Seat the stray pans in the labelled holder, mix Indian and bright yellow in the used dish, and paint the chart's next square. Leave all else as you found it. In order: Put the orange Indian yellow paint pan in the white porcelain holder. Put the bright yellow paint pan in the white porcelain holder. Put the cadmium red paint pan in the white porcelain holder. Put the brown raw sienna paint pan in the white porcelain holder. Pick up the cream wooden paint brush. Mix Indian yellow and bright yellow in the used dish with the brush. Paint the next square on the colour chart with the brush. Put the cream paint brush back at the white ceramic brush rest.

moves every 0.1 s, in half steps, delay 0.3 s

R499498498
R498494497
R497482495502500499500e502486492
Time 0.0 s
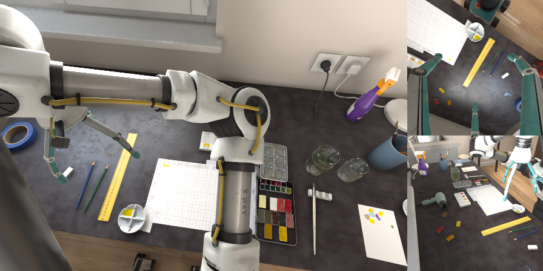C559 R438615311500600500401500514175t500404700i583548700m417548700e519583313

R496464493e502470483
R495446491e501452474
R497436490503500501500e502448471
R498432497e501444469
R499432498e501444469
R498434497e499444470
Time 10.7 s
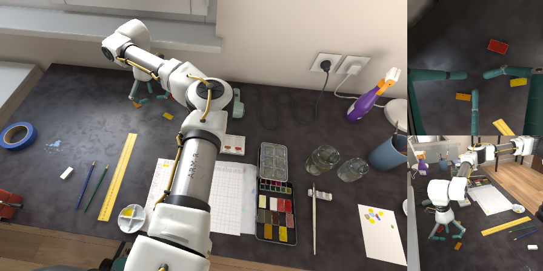C559 R450669396500600500530500405040t500474667i523513667m477513667e505588322

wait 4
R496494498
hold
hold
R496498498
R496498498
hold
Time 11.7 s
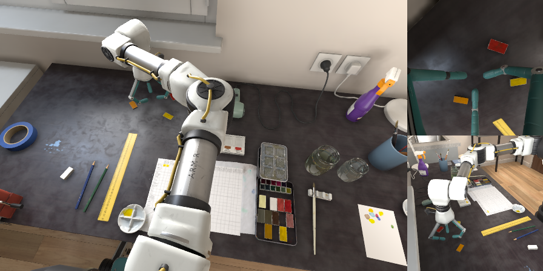C559 R450668396500600500530500405040t500474667i523513667m477513667e505588322

R498496497
R496486498e497490502
R491474496500498500500
R472468491500490500500
R450472485500482500500
R432482482500472500500
R422492480500464500500
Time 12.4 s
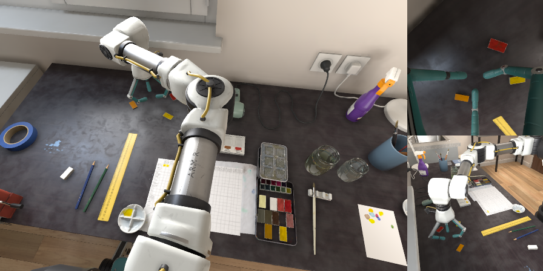C559 R449665396500600500531500405040t500474667i523513667m477513667e505585323

R424502479500464500500
R429512481500468500500
R450520485500480500500e463510503
R469526490500488500500
R485520495
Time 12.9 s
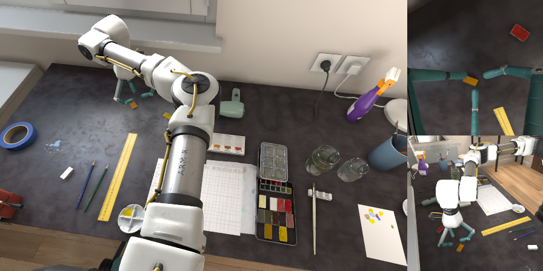C559 R434664392500600500553500415040t500474667i523513667m477513667e496586324

R494512497
hold
hold
hold
hold
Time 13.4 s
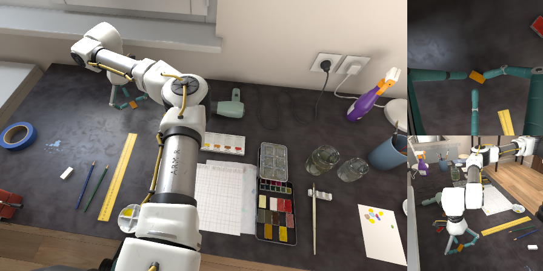C559 R430668391500600500557500418040t500474667i523513667m477513667e493587324

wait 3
R499500498
R499504498
R499510498
R498512497
R498512497
R499510498
R499510498
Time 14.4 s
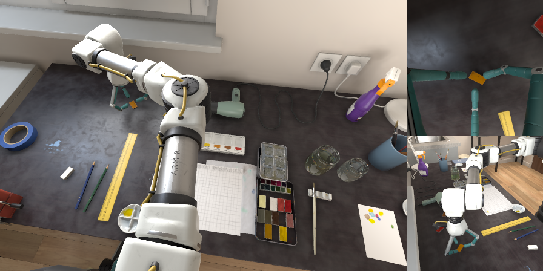C559 R430670391500600500557500418040t500474667i523513667m477513667e493588324

R499510498
R499512498
R499512498
R499512498
R498512497
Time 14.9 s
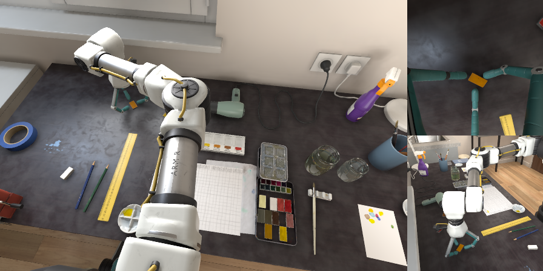C559 R430672391500600500557500418040t500474667i523513667m477513667e493590324

R500510496
R499498498
Rt500500501
Rt500500502
R498498497
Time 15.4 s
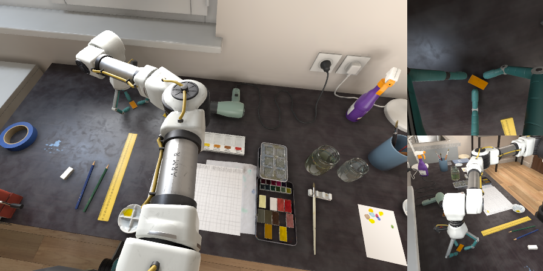C559 R430674391500600500557500418040t500474666i523513667m477513667e493591324

Rt500499502
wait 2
R498498497t500498501
R498496497t500503500i498499500m502499500
Rt500505500i493496500m507496500
R498496497t500506499i491495500m509495500
Rt500506499i496498500m504498500
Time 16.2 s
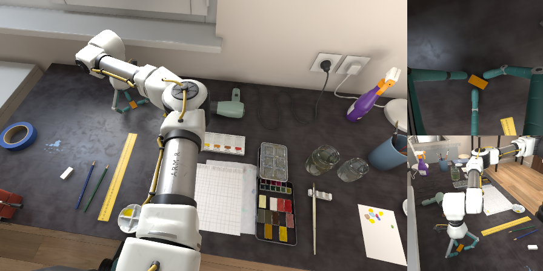C559 R430673391500600500557500418039t500474668i523513667m477513667e493591324

Rt500505500i496498500m504498500
Rt500500499i499499499m501499499
Rt500501499i495497498m505497498
Rt500502498i495497497m505497497
Ri494498497m506498497
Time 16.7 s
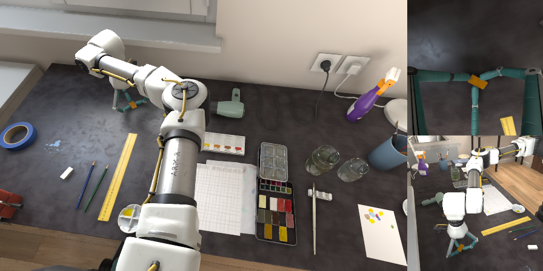C559 R430673391500600500557500418023t500482668i516509668m484509668e493590324

hold
hold
hold
hold
R501498497
hold
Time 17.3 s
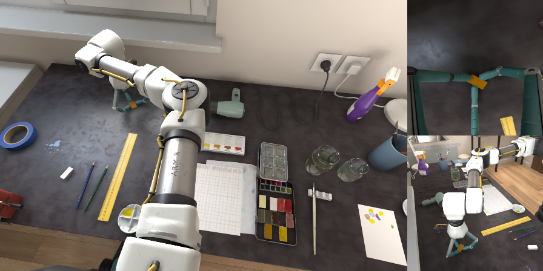C559 R430673391500600500557500418022t500483666i516508667m484508667e493590324

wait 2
R501484497
R506470494
R524454486500504500500
R545450474500508500500
R575458461501516502500
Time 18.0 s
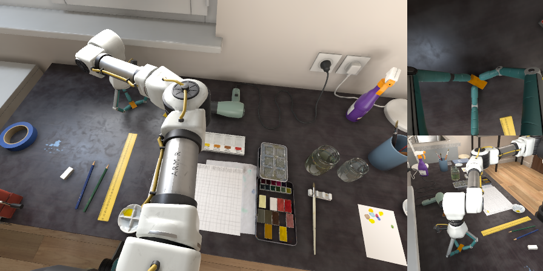C559 R430672391500600500557500418021t500484666i516507667m484507667e494589324

R598472450502524503500e625486469
R613486444503528505500e639494457
R618494441501530506500e637498446
R617496439501530506500e631504438
R617498439501532506500e624506431
